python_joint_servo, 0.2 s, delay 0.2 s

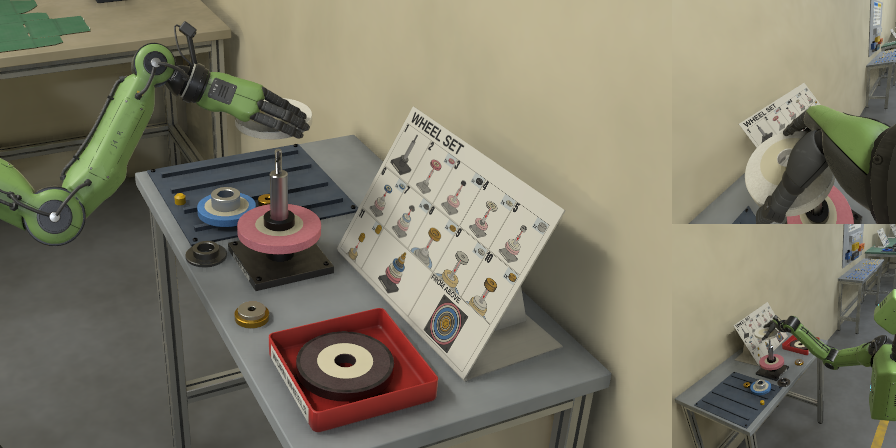R joints 42 36 98 -85 88, 655 -463 278, 78 2 -63, 11 -99 10, 96, tips 17 -22 118, 21 100 126, 3 118 122, -13 116 117. Torso joints 628. Base. Camera -304 -1609 930, 60 62 -50, 73 -69 2
arm.servo_j([0.735, 0.634, 1.705, -1.484, 1.544])
arm.gripper.move(0.096)
arm.move_thumb(0.017, -0.022, 0.118)
arm.move_index(0.021, 0.100, 0.126)
arm.move_middle(0.003, 0.118, 0.122)
arm.move_ring(-0.013, 0.116, 0.117)
torso.move(0.628)
base.move(0.000, 0.000, 0.000)

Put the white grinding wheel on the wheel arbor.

arm.servo_j([0.561, 0.684, 1.674, -1.320, 1.662])
arm.move_thumb(0.015, -0.018, 0.119)
arm.move_index(0.021, 0.102, 0.126)
arm.move_middle(0.004, 0.106, 0.124)
arm.move_ring(-0.012, 0.111, 0.119)
